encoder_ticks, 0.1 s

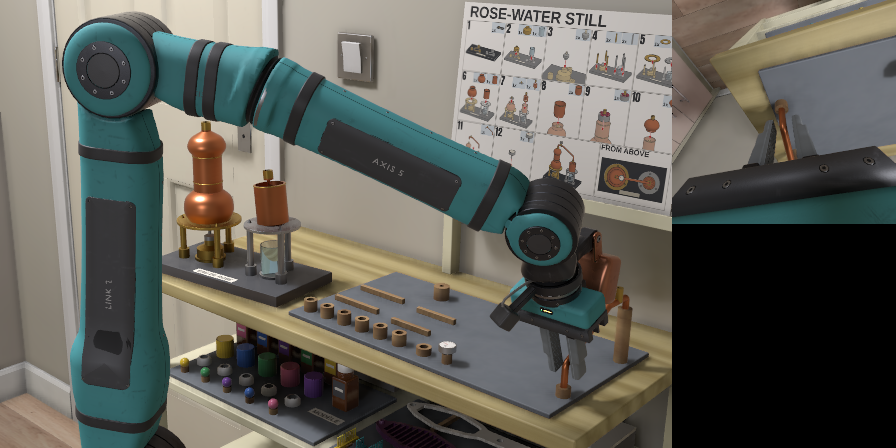R joints 49 -2 115 20 57 -66, 497 -400 52, 34 5 -94, -14 99 0, 23. Camera -443 -1133 598, 58 76 -29, 80 -61 0
2602,2022,3359,2273,2700,1293,23

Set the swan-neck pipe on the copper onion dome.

2602,2022,3359,2273,2700,1293,0
